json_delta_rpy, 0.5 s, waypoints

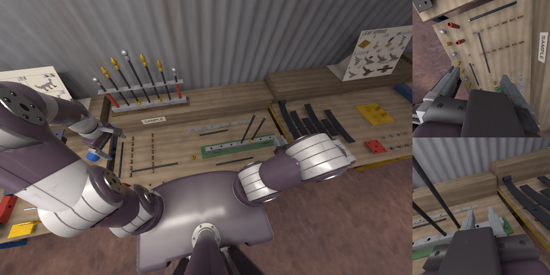R 308 -502 184, 97 -13 -22, -13 -99 0, 32. L 333 318 362, 0 0 -100, 89 -46 0, 94. Base. Camera 7 -15 901, 47 -9 -88, -19 -98 0

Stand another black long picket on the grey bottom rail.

{"right": {"position": {"x": -1.3, "y": 0.6, "z": 1.0}, "rotation": {"roll": -0.1, "pitch": 0.0, "yaw": 0.0}}, "left": {"position": {"x": -1.5, "y": -7.2, "z": -25.7}, "rotation": {"roll": 0.0, "pitch": 0.0, "yaw": -14.9}, "grip": 0.90}, "base": {"forward": -0.2, "left": 0.1, "turn_left": 0.0}}
